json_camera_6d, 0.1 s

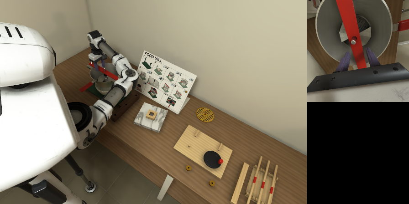R -361 -237 1203, -9 63 77, -57 60 -56, 48. Base. Camera 1786, 8 -64 -77
{"arm": {"position": [-0.361, -0.237, 1.203], "rotation": [0.818, 0.486, -0.309, -0.569, 0.603, -0.559], "gripper": 0.048}, "base": [0.000, 0.000, 0.000]}

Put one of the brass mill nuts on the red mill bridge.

{"arm": {"position": [-0.347, -0.255, 1.166], "rotation": [0.816, 0.504, -0.285, -0.573, 0.637, -0.515], "gripper": 0.051}, "base": [0.000, 0.000, 0.000]}
